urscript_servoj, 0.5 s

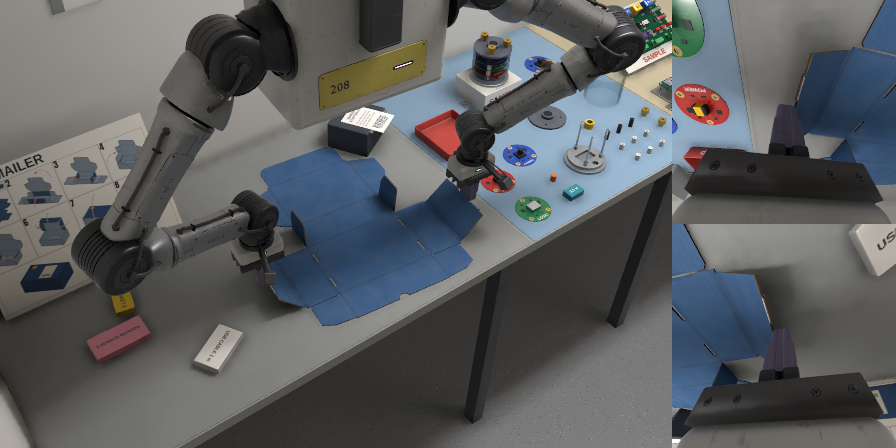R joints 10 47 -113 120 -6 -74 -72, -15 -203 885, 0 -1 -100, -2 -100 1, 0. L joints 21 61 -123 119 -10 -58 -70, -2 317 885, 0 2 -100, -2 -100 -2, 0. Torso joints 599. Base. Camera 1056 -610 2151, -62 34 -70, 50 87 -2
servoj([0.1827, 0.8192, -1.9673, 2.1030, -0.1111, -1.2898, -1.2480]) # right
rq_move(255) # right
servoj([0.3631, 1.0701, -2.1527, 2.0849, -0.1791, -1.0098, -1.2219]) # left
rq_move(255) # left
set_torso([0.599])
set_base([0.000, 0.000, 0.0000])

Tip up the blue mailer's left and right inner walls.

servoj([0.1731, 0.7018, -1.9468, 2.1129, -0.0748, -1.3967, -1.2488]) # right
rq_move(254) # right
servoj([0.3379, 0.9715, -2.1269, 2.1433, -0.1434, -1.1427, -1.2287]) # left
rq_move(251) # left
set_torso([0.598])
set_base([0.000, 0.000, 0.0001])
